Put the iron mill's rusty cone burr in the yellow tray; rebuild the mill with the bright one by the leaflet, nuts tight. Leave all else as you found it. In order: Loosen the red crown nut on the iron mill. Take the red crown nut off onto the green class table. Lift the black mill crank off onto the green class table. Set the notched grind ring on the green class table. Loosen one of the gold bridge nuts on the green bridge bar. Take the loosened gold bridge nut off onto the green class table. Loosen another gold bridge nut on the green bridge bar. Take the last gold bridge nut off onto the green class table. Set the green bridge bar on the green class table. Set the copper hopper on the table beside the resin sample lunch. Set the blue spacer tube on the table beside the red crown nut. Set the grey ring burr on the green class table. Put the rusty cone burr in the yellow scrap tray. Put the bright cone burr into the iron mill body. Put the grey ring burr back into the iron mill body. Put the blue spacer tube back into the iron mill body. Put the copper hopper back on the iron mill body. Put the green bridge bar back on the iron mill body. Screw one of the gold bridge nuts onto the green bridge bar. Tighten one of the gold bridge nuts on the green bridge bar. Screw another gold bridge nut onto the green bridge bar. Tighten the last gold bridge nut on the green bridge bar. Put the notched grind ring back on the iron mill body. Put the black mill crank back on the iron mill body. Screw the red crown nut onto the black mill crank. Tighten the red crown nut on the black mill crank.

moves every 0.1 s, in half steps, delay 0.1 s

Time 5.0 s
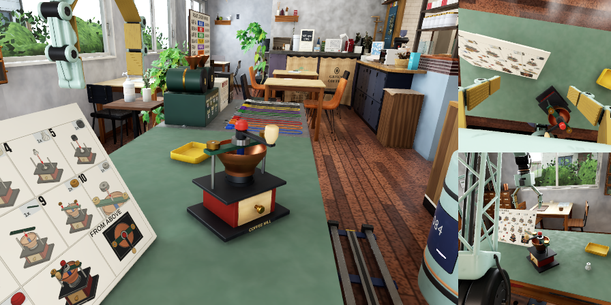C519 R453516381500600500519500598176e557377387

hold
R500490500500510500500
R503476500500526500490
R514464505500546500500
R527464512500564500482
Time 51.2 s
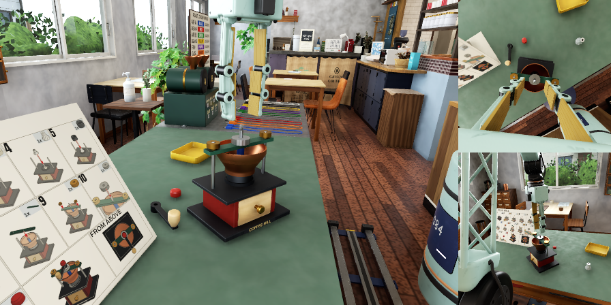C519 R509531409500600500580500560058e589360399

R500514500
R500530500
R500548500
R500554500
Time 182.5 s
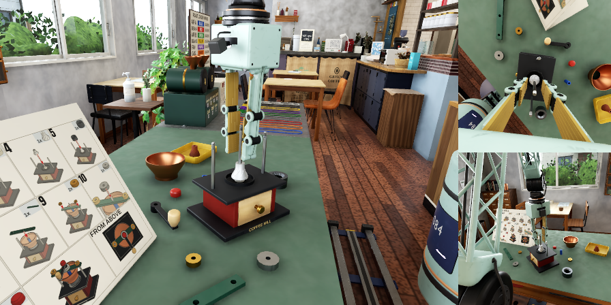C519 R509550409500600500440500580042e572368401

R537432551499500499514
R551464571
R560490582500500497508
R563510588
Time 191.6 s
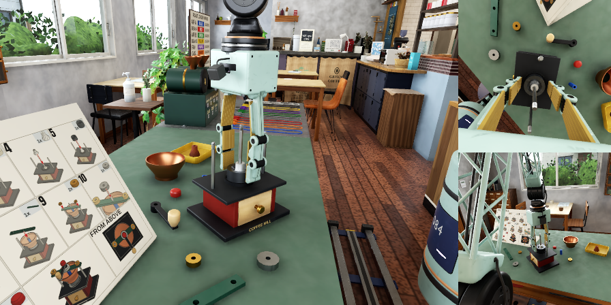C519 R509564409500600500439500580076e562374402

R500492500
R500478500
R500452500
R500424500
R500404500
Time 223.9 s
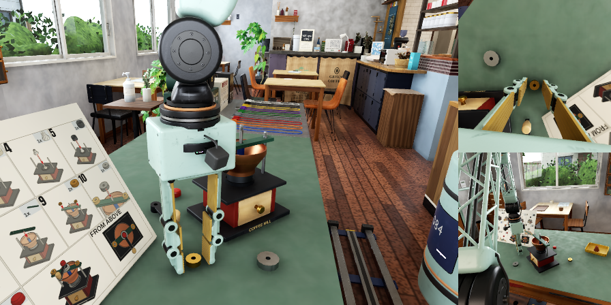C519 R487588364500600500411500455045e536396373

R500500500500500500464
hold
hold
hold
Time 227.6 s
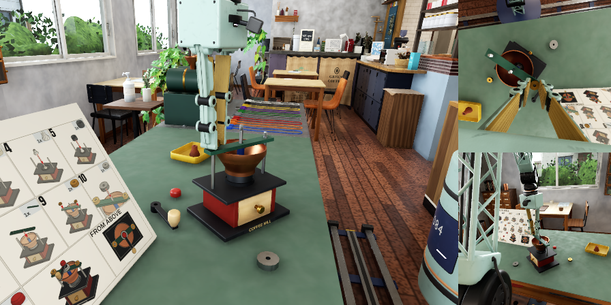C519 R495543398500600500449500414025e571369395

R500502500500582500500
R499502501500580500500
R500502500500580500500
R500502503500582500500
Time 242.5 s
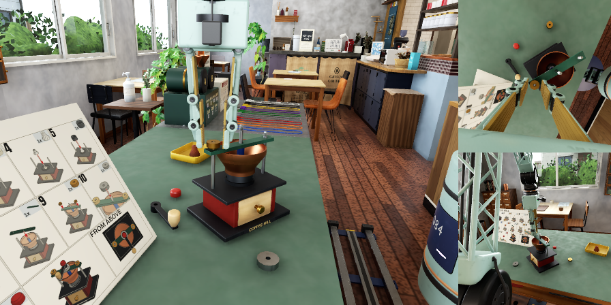C519 R495544398500600500600500504038e571369395

R500500500500418500500
R500500500500418500500
R500500500500418500500
R501500501500418500500
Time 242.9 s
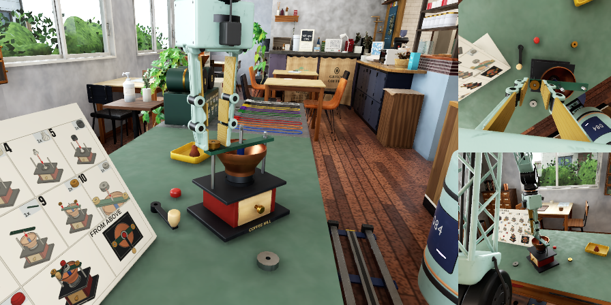C519 R495544398500600500578500562038e571369395

R500500500500420500500
R500500500500420500500
R501500499500418500500
R500500500500418500500
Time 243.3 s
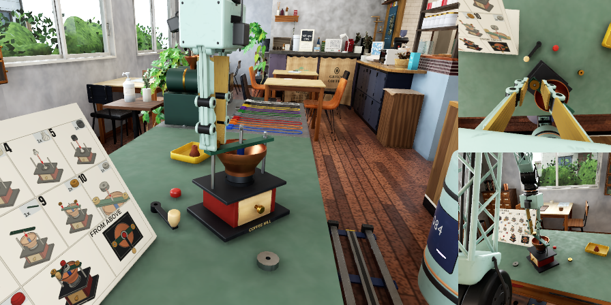C519 R495544398500600500528500596038e571369395

R500500500500418500500
R500500500501418499500
R500500500500418500500
R500500500500418500500
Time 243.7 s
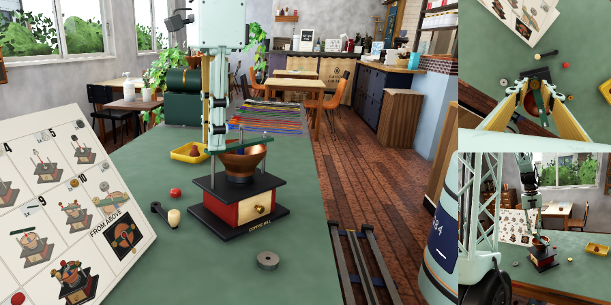C519 R495544398500600500466500594038e571369395

R501500501500418500500
R500500500500418500500
R500500500500418500500
R499500499500418500500
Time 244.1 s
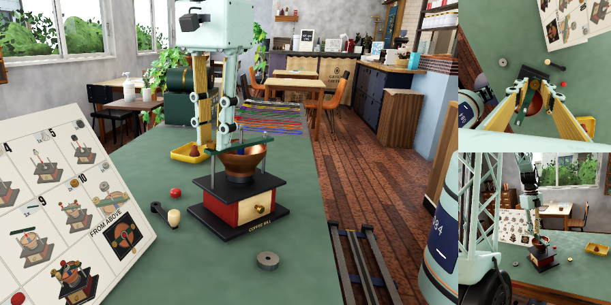C519 R495544398500600500417500556038e571369395

R499500499500418500500
R500500500500418500500
R500500500500418500500
R500500500500418500500
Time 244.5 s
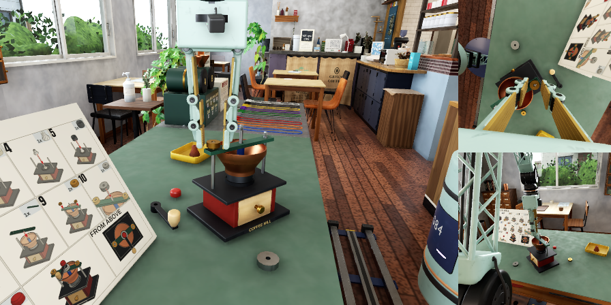C519 R495544398500600500400500497038e570369395

R500500500500418500500
R500500500499418501500
R500500500499420501500
R500500500500422500500
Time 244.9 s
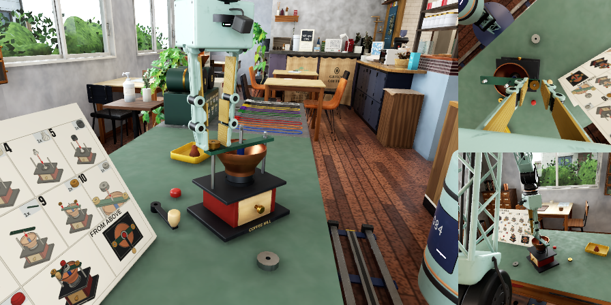C519 R495544398500600500421500439038e571369395

R500500500500450500500
R500500500500482500500
hold
R500500500500500500462
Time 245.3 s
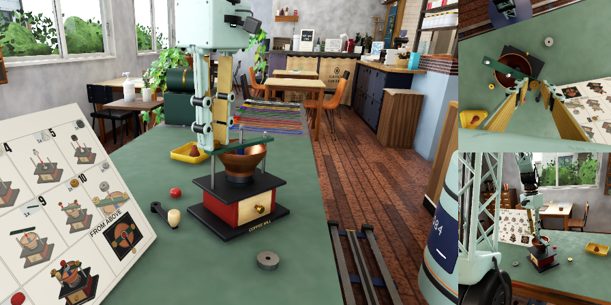C519 R495544398500600500442500418038e571369395

hold
hold
hold
hold
hold
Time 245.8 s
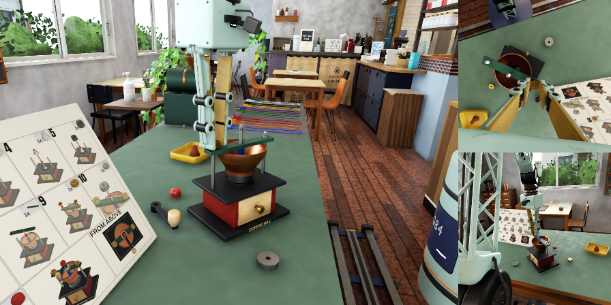C519 R495544398500600500443500418025e571369395

R500500500500504500500
R500500500500532500500
R500500500500564500500
R500500500500580500500
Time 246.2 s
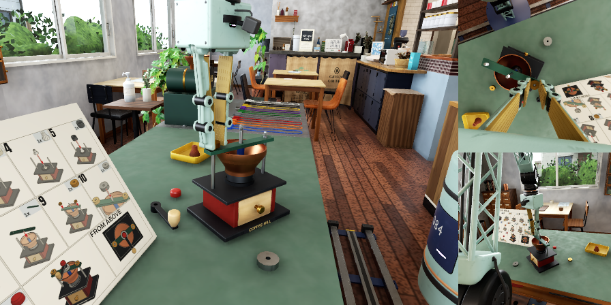C519 R495544398500600500435500424025e571369395

R500500500500582500500
R500500500500582500500
R500500500500582500500
R500500500500582500500
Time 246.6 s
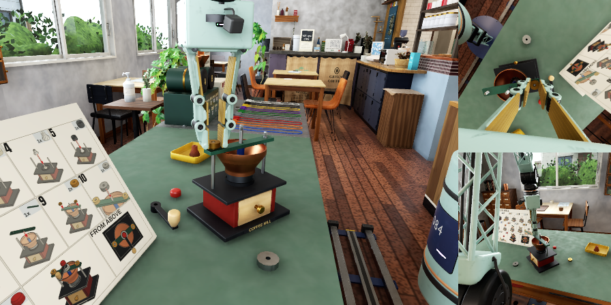C519 R495544398500600500403500476025e571369395

R500500500500582500500
R500500500500582500500
R500500500500582500500
R500500500500582500500
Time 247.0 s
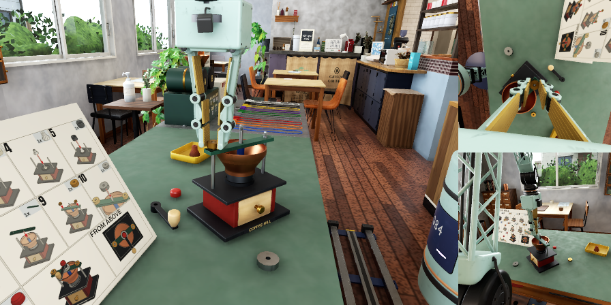C519 R495544398500600500407500537025e571369395

R500500500500582500500
R500500500500582500500
R500500500500580500500
R500500500500582500500
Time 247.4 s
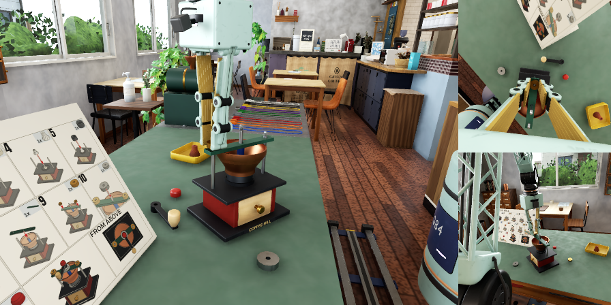C519 R495544398500600500447500585025e571369395

R500500500500582500500
R500500500500582500500
R500500500500582500500
R500500500500582500500
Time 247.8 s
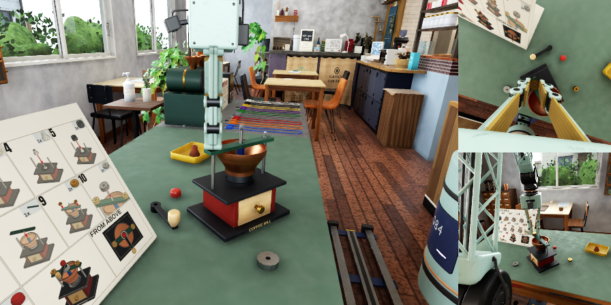C519 R495544398500600500506500600025e571369395

R500500500500582500500
R500500500500582500500
R500500500500582500500
R500500500500582500500
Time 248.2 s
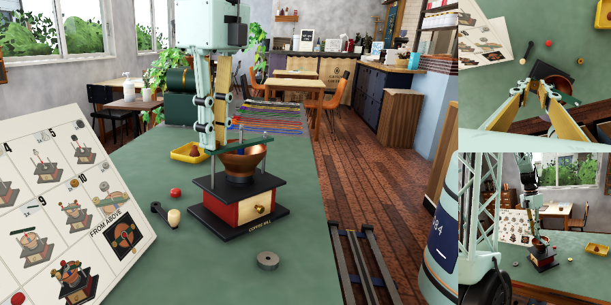C519 R495544398500600500563500578025e570369395

R500500500500582500500
R500500500500582500500
R500500500500582500500
R500500500500582500500
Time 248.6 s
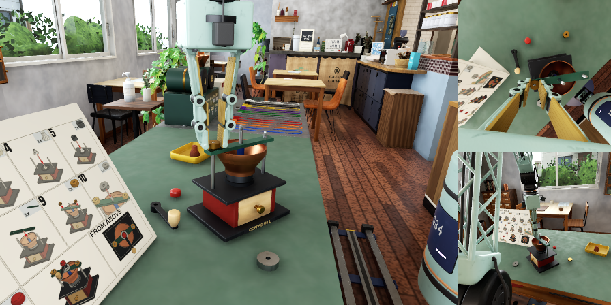C519 R495544398500600500597500526025e570369395

R500500500500582500500
R500500500500582500500
R500500500500582500500
R500500500500582500500
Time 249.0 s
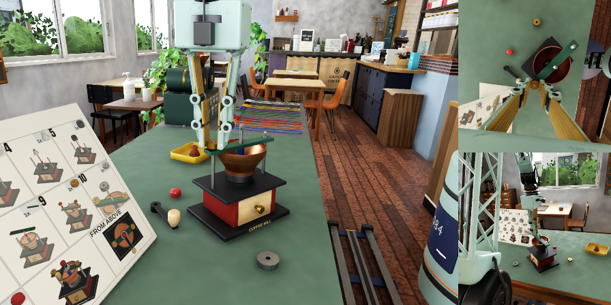C519 R495544398500600500593500464025e570369395

R500500500500582500500
R500500500500580500500
R500500500500582500500
R500500500500580500500
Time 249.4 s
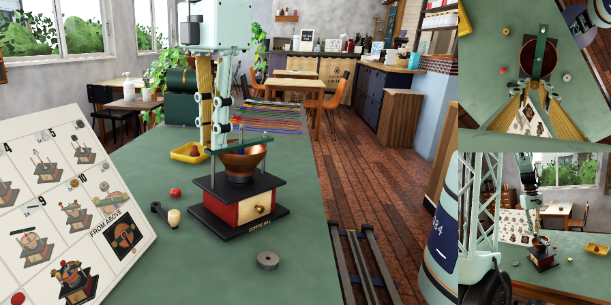C519 R495544398500600500555500417025e570369395

R500500500500558500500
R500500500500524500500
hold
hold
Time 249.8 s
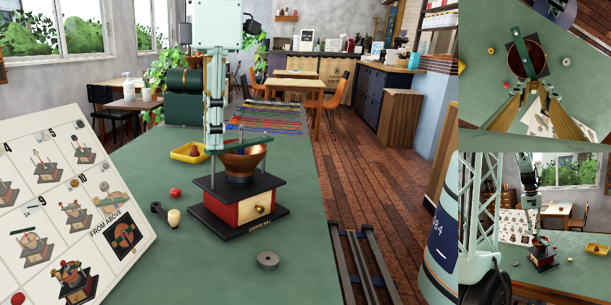C519 R495544398500600500517500401025e570369395

hold
hold
hold
R500502500
hold
hold
R500502500500500500513
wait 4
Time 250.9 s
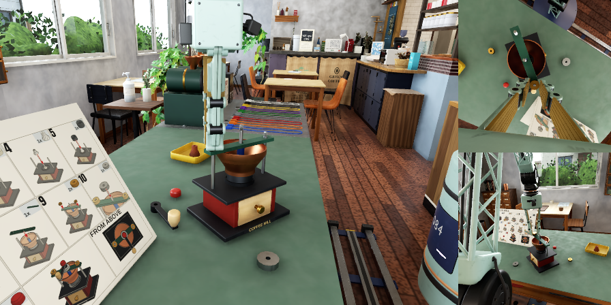C519 R495544398500600500517500401035e570369395

hold
R500500500500490500500
R500500500500458500500
R500500500500430500500
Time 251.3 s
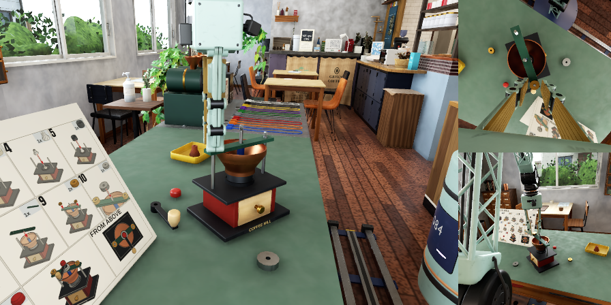C519 R495544398500600500520500402038e570369395

R500500500500418500500
R500500500500418500500
R500500500500418500500
R500500500500418500500
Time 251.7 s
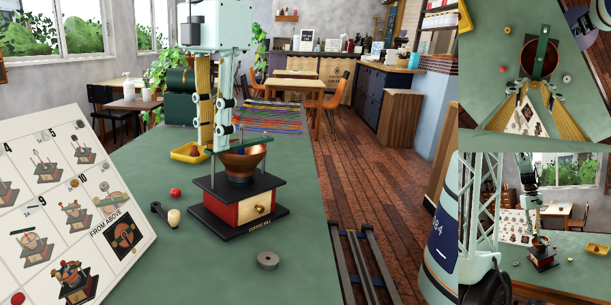C519 R495544398500600500570500429038e570369395

R500500500500416500500
R500500500500418500500
R500500500500418500500
R500500500500418500500
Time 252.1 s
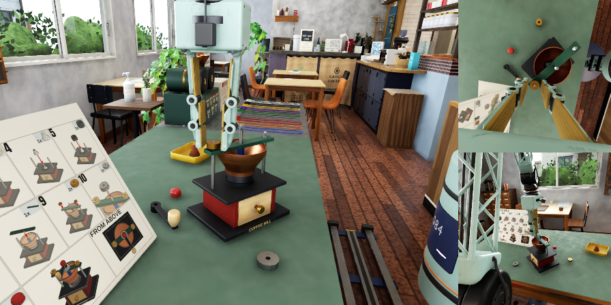C519 R495544398500600500599500483038e570369395

R500500500500418500500
R500500500500418500500
R500500500500418500500
R500500500500418500500
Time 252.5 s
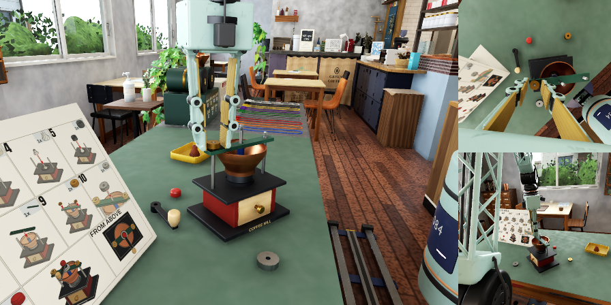C519 R495544398500600500590500544038e570369395

R500500500500418500500
R500500500500418500500
R500500500500418500500
R500500500500418500500
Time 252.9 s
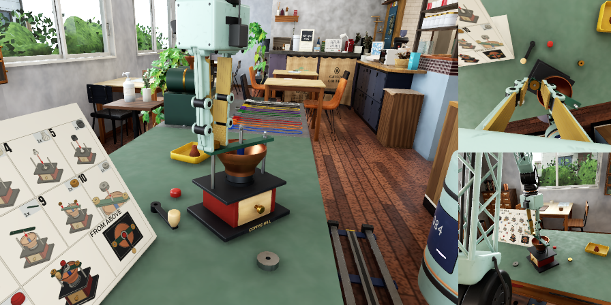C519 R495544398500600500547500589038e570369395

R500500500500418500500
R500500500500428500500
R500500500500458500500
hold
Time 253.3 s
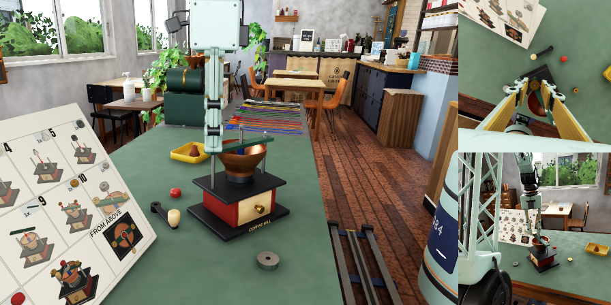C519 R495544398500600500489500599038e570369395

hold
R500500500500502500462
hold
hold
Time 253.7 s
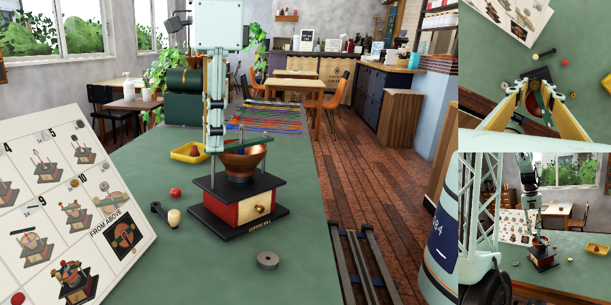C519 R495544398500600500483500599038e570369395

hold
hold
hold
R500500500500510500500
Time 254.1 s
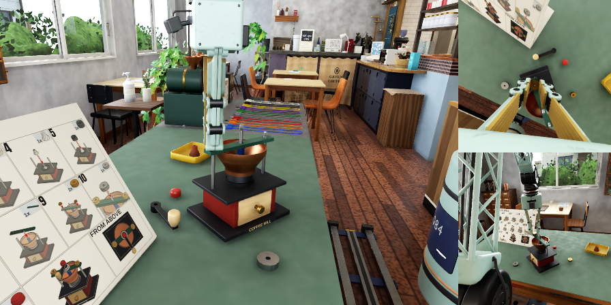C519 R495544398500600500483500599025e570369395

R500500500500540500500
R500500500500568500500
R500500500500580500500
R500500500500582500500
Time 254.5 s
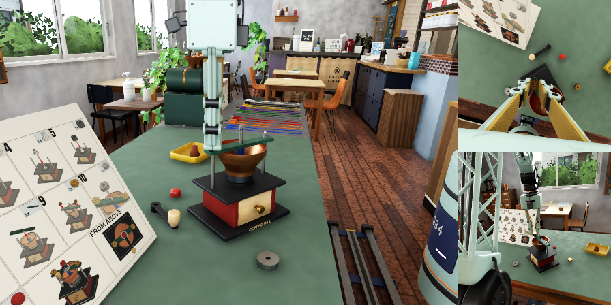C519 R495544398500600500511500599025e570369395

R500500500500580500500
R500500500500580500500
R500500500500580500500
R501500499500580500500
